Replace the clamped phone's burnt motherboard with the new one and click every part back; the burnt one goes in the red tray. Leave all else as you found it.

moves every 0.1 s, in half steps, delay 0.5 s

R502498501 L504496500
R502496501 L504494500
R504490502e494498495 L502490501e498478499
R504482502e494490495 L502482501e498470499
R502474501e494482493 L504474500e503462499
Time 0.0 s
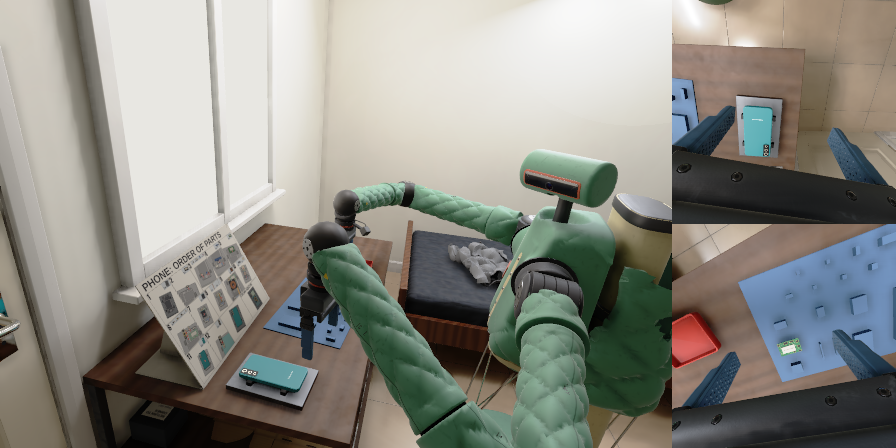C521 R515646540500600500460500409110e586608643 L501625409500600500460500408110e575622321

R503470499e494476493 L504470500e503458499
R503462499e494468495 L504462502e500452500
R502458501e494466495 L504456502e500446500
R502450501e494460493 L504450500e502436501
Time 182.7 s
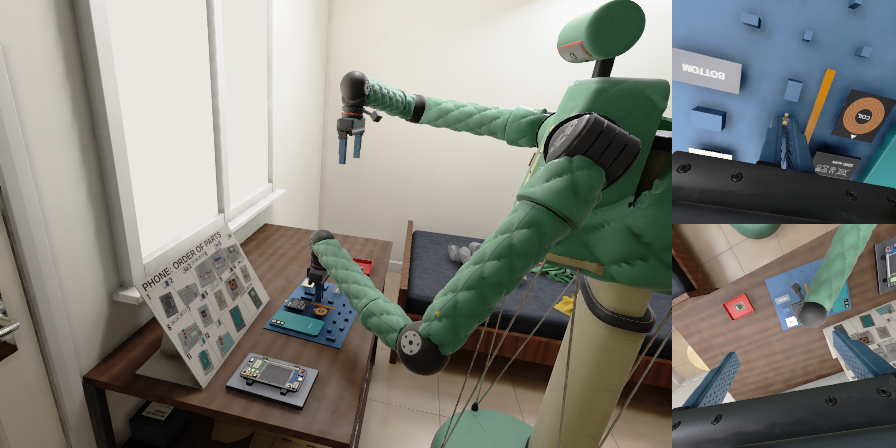C521 R515556540500600500460500409110e586518642 L497678527500600499469500405007e560634418

L458484409502498500500
L455488406502498500500e492472438
L456490408502500500500
L456490408502500500500
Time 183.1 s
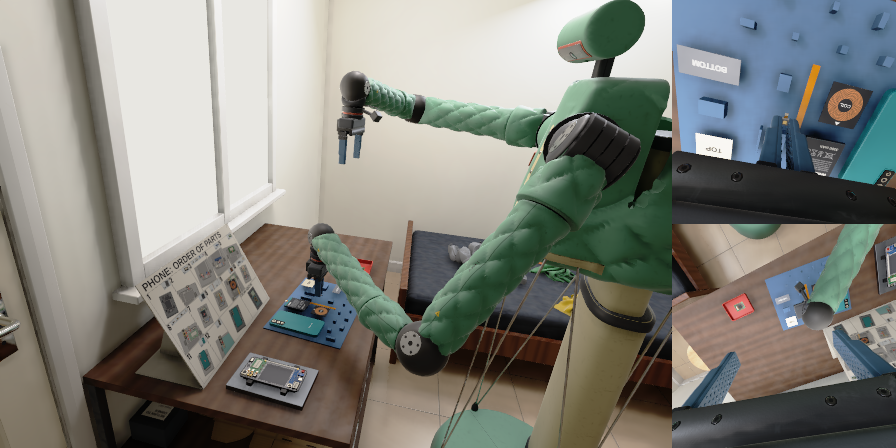C521 R515556540500600500460500409110e586518642 L496670524500600501469501405007e559632415

L456492408502498500500
L455494406502498500500
L457496405502498500500
L455496406
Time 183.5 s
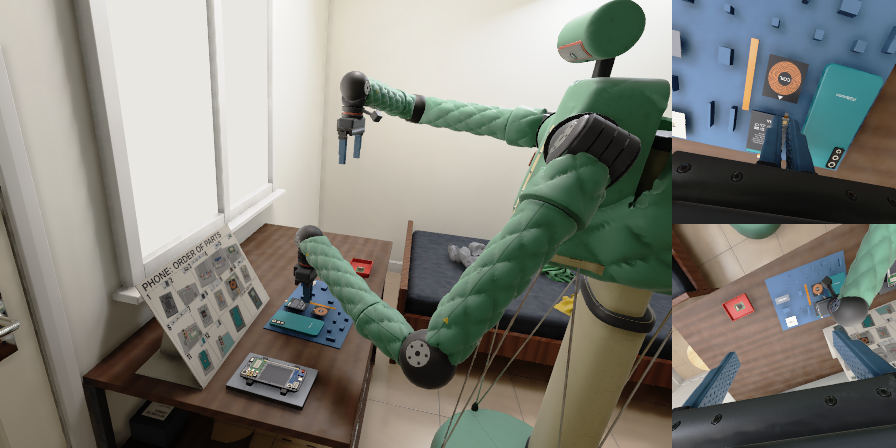C521 R515556540500600500460500409110e586518642 L486666504501600502470502405007e558627401

L456496408502500500500
L456498408502500500500
L456500408502498500500
L457502407
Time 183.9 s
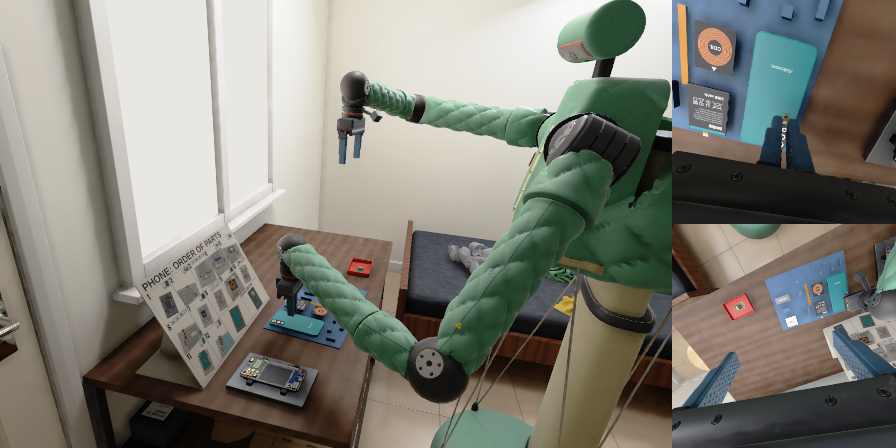C521 R515556540500600500460500409110e586518642 L476665484501600504471504404007e559621387

L461502415502498501500
L466504424
L472510443502500500500
L483514463
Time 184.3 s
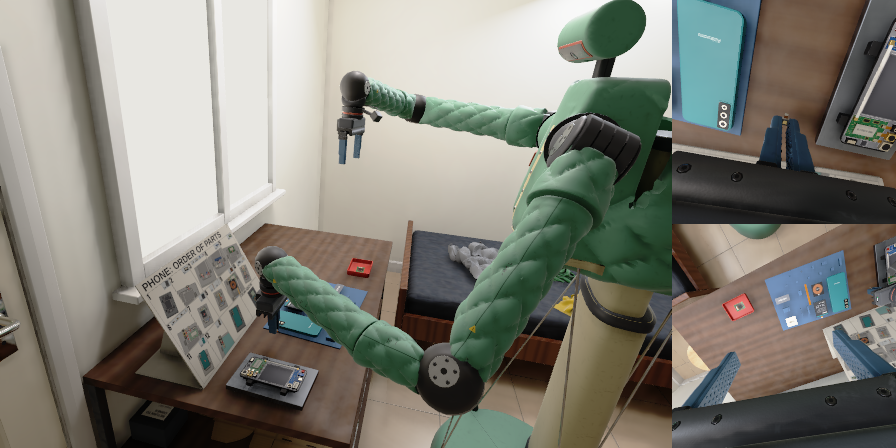C521 R515556540500600500460500409110e586518643 L466665463502600506471506404007e560615376

L493512481
L501506494
hold
L502498501
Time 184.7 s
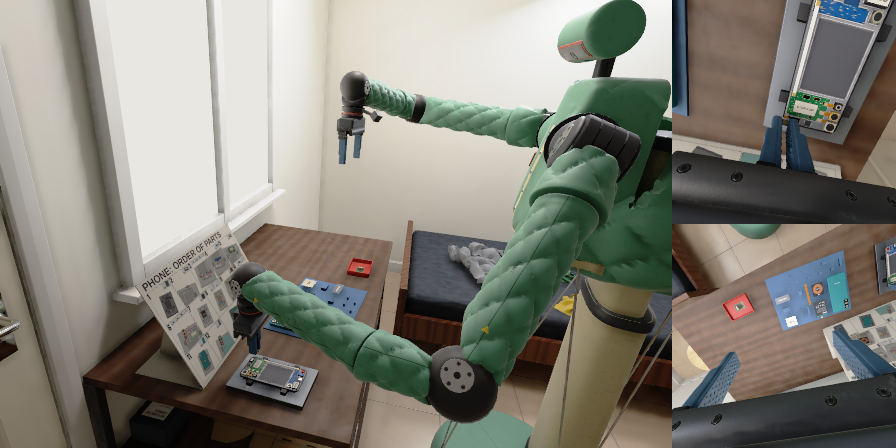C521 R515556540500600500460500409110e587518643 L457666443502600508473508404007e561610368

hold
hold
L502500500
L502506501
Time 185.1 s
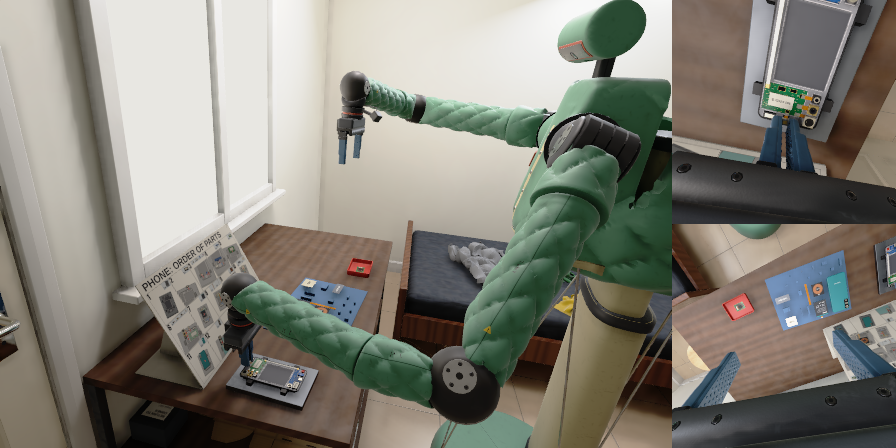C521 R515556540500600500460500409110e587518643 L454670438502600508473508404007e562609367

hold
L502500501
hold
L504498501500498500510
L504498501500498500506
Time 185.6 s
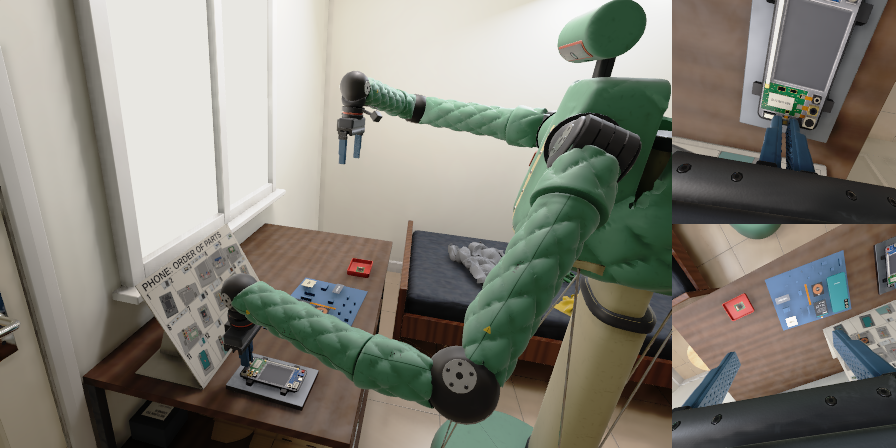C521 R515556540500600500460500409110e587518643 L454670438502600508473508404007e561609368

hold
hold
L502498500
hold
